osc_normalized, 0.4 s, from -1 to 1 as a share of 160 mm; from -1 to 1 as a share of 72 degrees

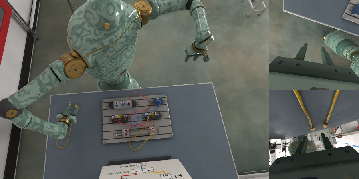R 85 -399 848, -52 64 -57, -78 -63 0, 46. L 420 342 1019, 1 0 -100, -58 -81 0, 46. Base. Camera 535 -291 1904, -23 25 -94, 70 72 2

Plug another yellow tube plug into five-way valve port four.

[-0.003, -0.004, -0.010, 0.000, 0.000, 0.000, 0.17, 0.000, 0.000, 0.000, 0.000, 0.000, 0.000, 0.17, 0.000, 0.000, 0.000]
